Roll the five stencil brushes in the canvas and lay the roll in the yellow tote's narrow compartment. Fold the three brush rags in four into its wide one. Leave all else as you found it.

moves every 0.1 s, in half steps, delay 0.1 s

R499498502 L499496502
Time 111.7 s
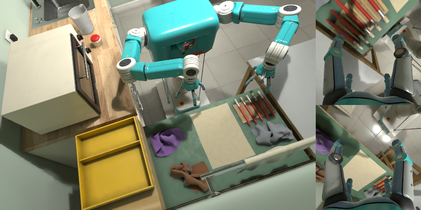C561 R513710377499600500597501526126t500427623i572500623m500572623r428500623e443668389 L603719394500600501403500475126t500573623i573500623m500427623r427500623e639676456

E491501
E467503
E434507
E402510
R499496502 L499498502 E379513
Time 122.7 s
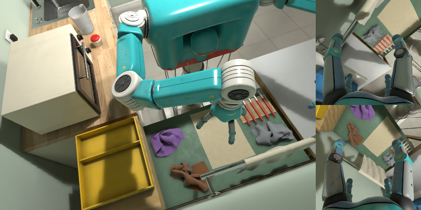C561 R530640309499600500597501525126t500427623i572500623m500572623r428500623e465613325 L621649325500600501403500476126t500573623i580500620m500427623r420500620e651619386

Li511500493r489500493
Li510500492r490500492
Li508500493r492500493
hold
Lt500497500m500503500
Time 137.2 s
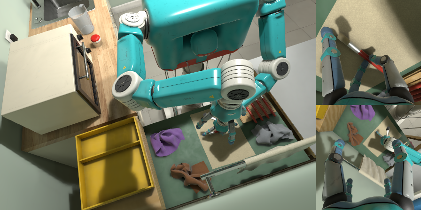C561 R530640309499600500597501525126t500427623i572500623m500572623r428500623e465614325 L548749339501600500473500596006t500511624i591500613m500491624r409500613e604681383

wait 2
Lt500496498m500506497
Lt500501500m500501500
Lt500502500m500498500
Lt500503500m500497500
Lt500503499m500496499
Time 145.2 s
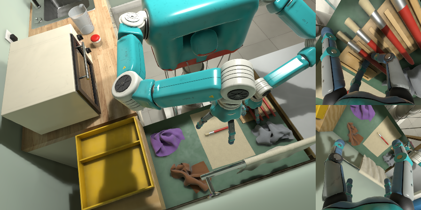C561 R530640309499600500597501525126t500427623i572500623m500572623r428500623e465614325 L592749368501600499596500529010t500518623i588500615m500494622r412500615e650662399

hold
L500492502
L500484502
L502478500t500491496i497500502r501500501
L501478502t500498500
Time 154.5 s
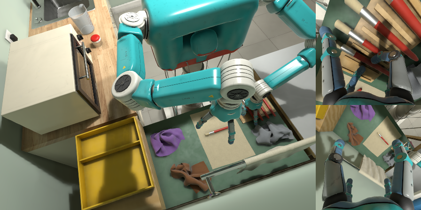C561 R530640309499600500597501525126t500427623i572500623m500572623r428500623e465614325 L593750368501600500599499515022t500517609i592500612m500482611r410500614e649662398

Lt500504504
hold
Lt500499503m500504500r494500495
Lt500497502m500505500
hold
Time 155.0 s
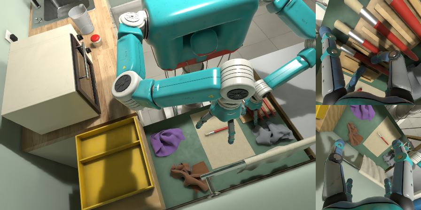C561 R530640309499600500597501525126t500427623i572500623m500572623r428500623e465614325 L593750367501600500599499515018t500515609i592500612m500484611r407500612e649662398

L501508504t500497502m500505500
Lt500497502m500505500
Lt500497502m500505500r499500499
Lt500497501m500505500
Lt500499500m500503498
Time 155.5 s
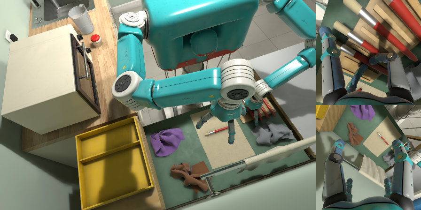C561 R530640309499600500597501525126t500427623i572500623m500572623r428500623e465614325 L593750368501600500599499515010t500512611i592500612m500488612r404500609e649662398

Lt500497498i502500499m500507496r502500501
Lt500496498i499500501m500507495r504500503
Li497500502r505500504
Li495500504r504500503
hold
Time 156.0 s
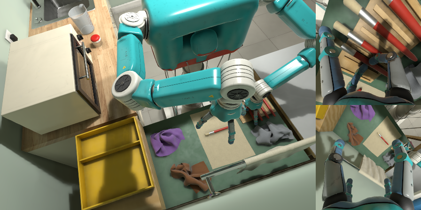C561 R530640309499600500597501525126t500427623i572500623m500572623r428500623e465614325 L593750368501600500599499515010t500511610i592500612m500488612r412500615e649662398

Li495500504r501500501
hold
Lt500497499i498500502m500505497r499500499
Lt500499500i499500501m500502499r499500500
Lt500501500i501500500m500499500
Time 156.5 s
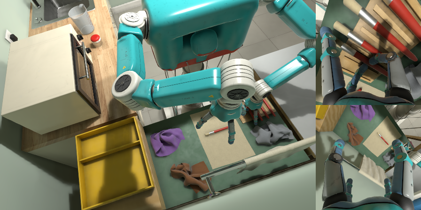C561 R530640309499600500597501525126t500427623i572500623m500572623r428500623e465614325 L593750368501600500599499515010t500512610i592500613m500488612r413500616e649662398

Lt500502500m500498500
Lt500504500m500496500r501500501
Lt500505501m500495500r502500502
Lt500507502i501500499m500495500r496500497
Lt500508503i504500497r494500495
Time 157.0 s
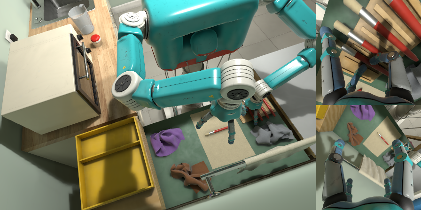C561 R530640309499600500597501525126t500427623i572500623m500572623r428500623e465614325 L593751368501600500599499515017t500514608i591500613m500484612r413500616e649662398

Li503500497m500498499
Lt500508504r494500495
Li503500497
Lt500507505r497500497
Li504500497
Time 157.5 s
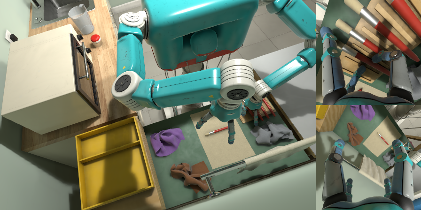C561 R530640309499600500597501525126t500427623i572500623m500572623r428500623e465614325 L593751368500600500599499515025t500521611i591500613m500482611r405500610e649663398

Lt500501502r499500499
hold
Lt500500502i503500497
L500496502t500500501i503500497
L500490502t500500502
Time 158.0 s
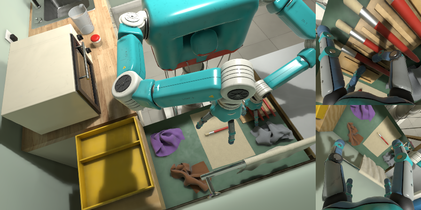C561 R530640309499600500597501525126t500427623i572500623m500572623r428500623e465614325 L593751368500600500599500515024t500520612i594500611m500482611r404500608e649662398

L500484502
L500478502t500499500
L499476504500496500500t500498499
L499474506500492500500
L493476519500488500500
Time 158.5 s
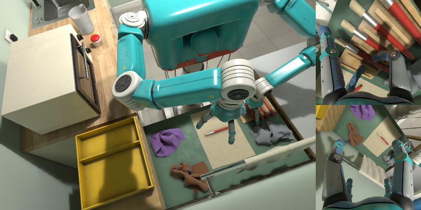C561 R530640309499600500597501525126t500427623i572500623m500572623r428500623e465614325 L593746369500600500598500518023t500518612i593500611m500482611r404500609e651660399

L490480530500486500500
L489482536500486500500
L490484532498488500500
L493492521
hold
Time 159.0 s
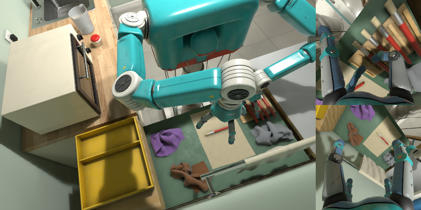C561 R530640309499600500597501525126t500427623i572500623m500572623r428500623e465614325 L590742376500600499596500529022t500518612i593500611m500482611r404500609e653661402

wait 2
Lt500502501m500498502
Lt500513509m500486510
Lt500530514m500466515
Lt500543511m500452511
Lt500542503m500457503
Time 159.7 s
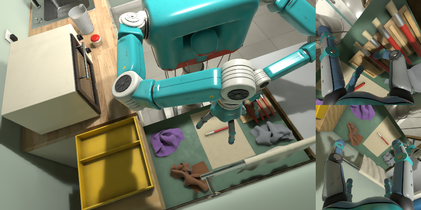C561 R530640309499600500597501525126t500427623i572500623m500572623r428500623e465614325 L590742376500600500596500528060t500536623i593500611m500463623r404500609e652661402

hold
Lt500514497
hold
Lt500502500
Lm500499500
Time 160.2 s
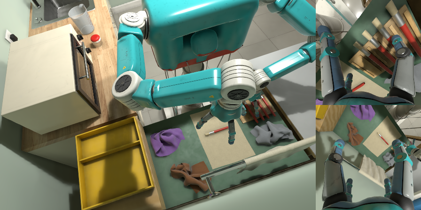C561 R530640309499600500597501525126t500427623i572500623m500572623r428500623e465614325 L590742376500600500596500528126t500573623i594500611m500428623r404500609e652661402

Lt500489501m500508500
L499498504t500487500m500512500
hold
L499498506t500493499m500510499
Lt500494500m500511500
L499498504t500494500m500511500
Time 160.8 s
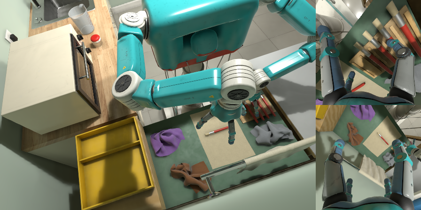C561 R530640309499600500597501525126t500427623i572500623m500572623r428500623e465614325 L590742377500600500596500528103t500559623i594500611m500442623r404500609e652661402

L499500504t500494500m500512500
L499500506t500494500m500511500
L499498506t500493500m500512500
L499498506500498500500t500493500m500512500
Lt500492500m500512500
